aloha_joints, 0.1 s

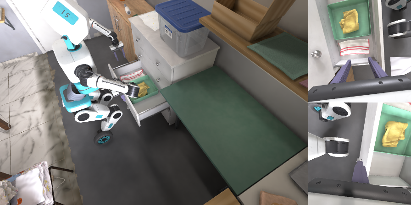R joints 74 43 -127 132 40 -68 18, 260 -174 194, 12 0 -99, 99 -5 12, 0. L joints 98 52 -116 111 82 -67 -32, 442 245 316, 10 0 -100, -99 4 -10, 68. Torso joints 177. Base. Camera 57 -1156 1452, 27 52 -81, 86 -51 -4
[1.710, 0.909, -2.031, 1.943, 1.434, -1.162, -0.556, 0.53, 1.297, 0.743, -2.208, 2.307, 0.690, -1.191, 0.321, 0.00, 0.177, 0.000, 0.000, 0.000]

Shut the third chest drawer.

[1.717, 0.924, -2.030, 1.964, 1.438, -1.174, -0.553, 0.53, 1.231, 0.731, -2.206, 2.258, 0.606, -1.186, 0.336, 0.00, 0.177, 0.000, 0.000, 0.000]
